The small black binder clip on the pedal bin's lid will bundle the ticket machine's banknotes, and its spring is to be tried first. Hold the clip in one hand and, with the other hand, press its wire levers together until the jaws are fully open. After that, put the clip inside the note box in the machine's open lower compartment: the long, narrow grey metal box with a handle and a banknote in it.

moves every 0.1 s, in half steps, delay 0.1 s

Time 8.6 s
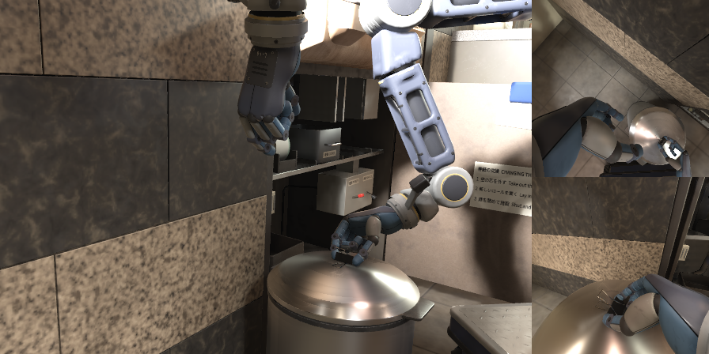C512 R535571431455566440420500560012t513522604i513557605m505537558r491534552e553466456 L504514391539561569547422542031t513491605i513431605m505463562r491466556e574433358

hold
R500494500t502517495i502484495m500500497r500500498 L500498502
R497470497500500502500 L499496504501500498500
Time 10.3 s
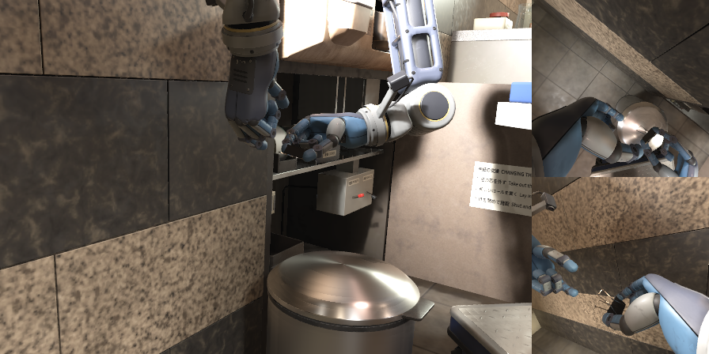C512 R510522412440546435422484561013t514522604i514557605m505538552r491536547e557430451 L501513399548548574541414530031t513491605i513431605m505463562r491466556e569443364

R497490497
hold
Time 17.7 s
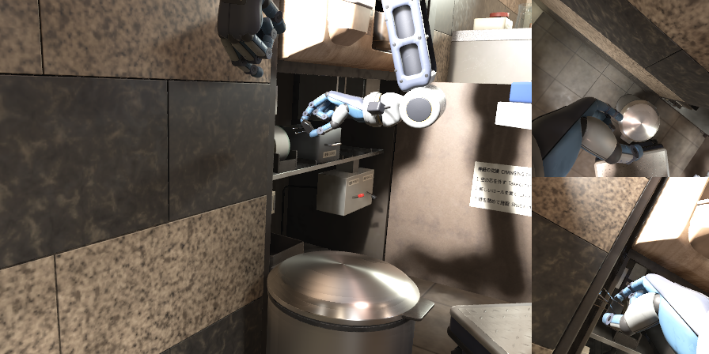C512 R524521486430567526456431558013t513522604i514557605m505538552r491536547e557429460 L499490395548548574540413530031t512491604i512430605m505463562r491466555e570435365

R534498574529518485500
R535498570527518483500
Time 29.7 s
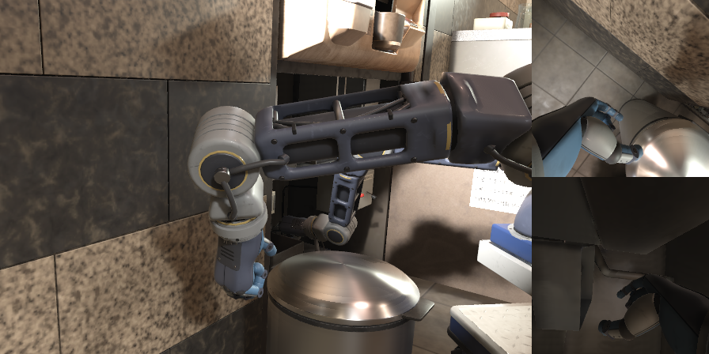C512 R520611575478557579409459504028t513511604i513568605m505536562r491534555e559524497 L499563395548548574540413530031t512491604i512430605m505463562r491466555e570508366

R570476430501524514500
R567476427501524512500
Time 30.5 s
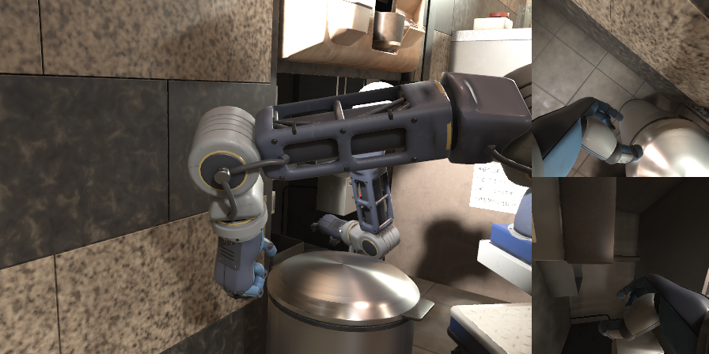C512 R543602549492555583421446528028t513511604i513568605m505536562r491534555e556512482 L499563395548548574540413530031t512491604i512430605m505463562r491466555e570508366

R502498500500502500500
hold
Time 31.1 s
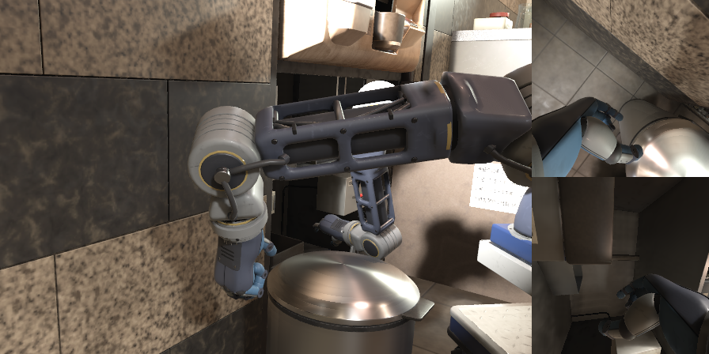C512 R543602549493555583421446529028t513511604i513568605m505536562r491534555e556512481 L499563395548548574540413530031t512491604i512430605m505463562r491466555e570508366

hold
hold
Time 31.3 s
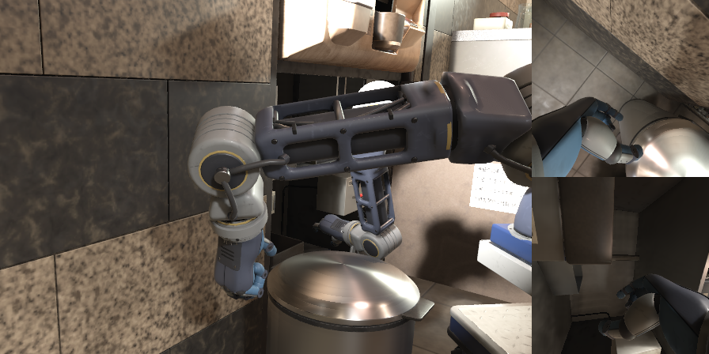C512 R543602549493555583421446529028t513511604i513568605m505536562r491534555e556512481 L499563395548548574540413530031t512491604i512430605m505463562r491466555e570508366

hold
hold
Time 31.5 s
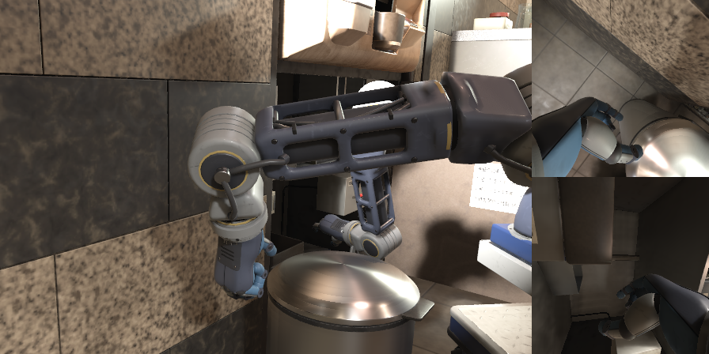C512 R543602549493555583421446529028t513511604i513568605m505536562r491534555e556512481 L499563395548548574540413530031t512491604i512430605m505463562r491466555e570508366

done
